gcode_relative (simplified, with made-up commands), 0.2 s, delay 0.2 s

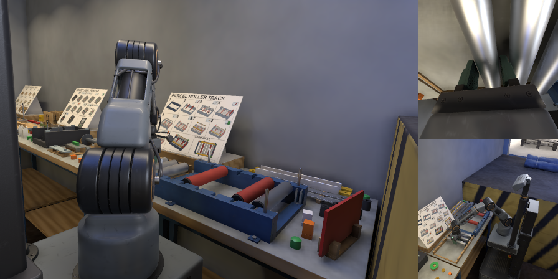R 432 361 33, 0 0 -100, -3 -100 0, 44. Base. Camera -189 -356 299, 81 56 -17, 58 -81 6

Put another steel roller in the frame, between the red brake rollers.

G91 G1 X-0.3 Y0.1 Z-1.6 A0.0 B0.0 C0.0 S0.0
